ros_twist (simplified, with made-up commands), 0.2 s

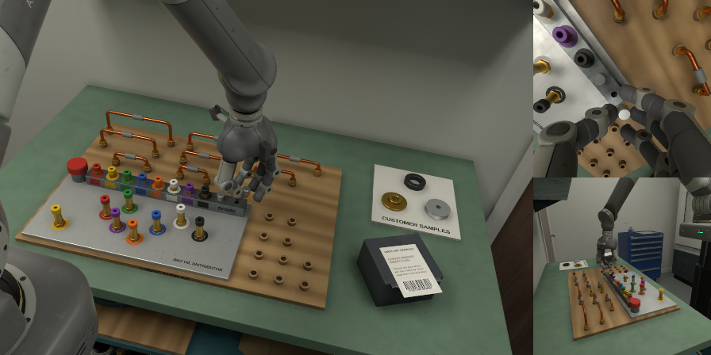R 591 -149 96, 6 -4 -100, 82 -57 7, 14, tips 0 -17 176, 30 4 177, 0 20 178, -30 9 177. Base. Camera -120 -318 758, 75 13 -65, 25 -96 9

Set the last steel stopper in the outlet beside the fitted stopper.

twist: {linear: {x: -0.011, y: 0.067, z: -0.025}, angular: {x: 0.00, y: 0.00, z: 0.00}}
gripper: {position: 0.000}
thumb: {thumb_x: 0.000, thumb_y: 0.000, thumb_z: 0.000}
index: {index_x: 0.000, index_y: 0.000, index_z: 0.000}
middle: {middle_x: 0.000, middle_y: 0.000, middle_z: 0.000}
ring: {ring_x: 0.000, ring_y: 0.000, ring_z: 0.000}
cmd_vel: {linear: {x: 0.000, y: 0.000}, angular: {z: 0.00}}
